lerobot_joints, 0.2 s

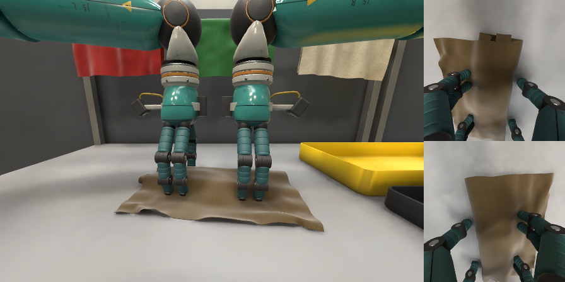R joints 106 50 -75 110 -87 87 90, 435 -60 18, -2 1 -100, -99 11 2, 80, tips 0 -49 145, 12 48 147, -12 48 147. L joints 107 48 -76 107 -87 87 76, 449 50 18, -2 -1 -100, 99 -11 -2, 80, tips 0 49 145, 12 -48 147, -12 -48 147. Torso joints 411. Base. Head 0 13. Camera 193 0 133, 98 0 -22, 0 -100 0
{"right_j1.pos": 106.3, "right_j2.pos": 50.1, "right_j3.pos": -75.0, "right_j4.pos": 110.5, "right_j5.pos": -87.3, "right_j6.pos": 86.8, "right_j7.pos": 89.7, "right_grip.pos": 63, "right_thumb_x.pos": 0.0, "right_thumb_y.pos": -48.5, "right_thumb_z.pos": 145.4, "right_index_x.pos": 11.5, "right_index_y.pos": 47.7, "right_index_z.pos": 146.6, "right_middle_x.pos": -11.5, "right_middle_y.pos": 48.4, "right_middle_z.pos": 146.8, "left_j1.pos": 107.2, "left_j2.pos": 48.0, "left_j3.pos": -75.5, "left_j4.pos": 106.7, "left_j5.pos": -87.4, "left_j6.pos": 86.6, "left_j7.pos": 75.5, "left_grip.pos": 63, "left_thumb_x.pos": 0.0, "left_thumb_y.pos": 48.6, "left_thumb_z.pos": 145.2, "left_index_x.pos": 11.5, "left_index_y.pos": -48.3, "left_index_z.pos": 146.8, "left_middle_x.pos": -11.5, "left_middle_y.pos": -48.0, "left_middle_z.pos": 146.9, "t1.pos": 411.2, "forward.pos": 0.0, "left.pos": 0.0, "turn_left.pos": 0.0, "pan.pos": 0.1, "tilt.pos": 12.5}

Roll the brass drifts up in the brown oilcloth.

{"right_j1.pos": 106.2, "right_j2.pos": 50.1, "right_j3.pos": -75.0, "right_j4.pos": 110.7, "right_j5.pos": -87.5, "right_j6.pos": 86.7, "right_j7.pos": 89.8, "right_grip.pos": 57, "right_thumb_x.pos": 0.0, "right_thumb_y.pos": -45.7, "right_thumb_z.pos": 145.4, "right_index_x.pos": 11.5, "right_index_y.pos": 42.8, "right_index_z.pos": 146.6, "right_middle_x.pos": -11.5, "right_middle_y.pos": 43.5, "right_middle_z.pos": 146.8, "left_j1.pos": 107.1, "left_j2.pos": 48.0, "left_j3.pos": -75.6, "left_j4.pos": 106.9, "left_j5.pos": -87.4, "left_j6.pos": 86.6, "left_j7.pos": 75.7, "left_grip.pos": 57, "left_thumb_x.pos": 0.0, "left_thumb_y.pos": 45.2, "left_thumb_z.pos": 145.2, "left_index_x.pos": 11.5, "left_index_y.pos": -43.4, "left_index_z.pos": 146.8, "left_middle_x.pos": -11.5, "left_middle_y.pos": -43.6, "left_middle_z.pos": 146.9, "t1.pos": 411.2, "forward.pos": 0.0, "left.pos": 0.1, "turn_left.pos": 0.0, "pan.pos": 0.1, "tilt.pos": 12.7}
